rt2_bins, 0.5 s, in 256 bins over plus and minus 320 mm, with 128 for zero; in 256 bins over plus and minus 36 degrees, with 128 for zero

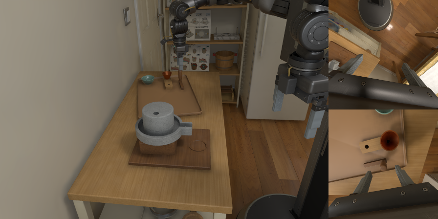R 395 -630 109, 0 0 -100, -13 -99 0, 66. L 350 200 267, 0 0 -100, 0 100 0, 110. Camera 741 632 605, -16 -85 -51, -97 22 -5

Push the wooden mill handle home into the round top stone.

0 128 128 119 128 128 128 159 128 128 128 128 128 128 0
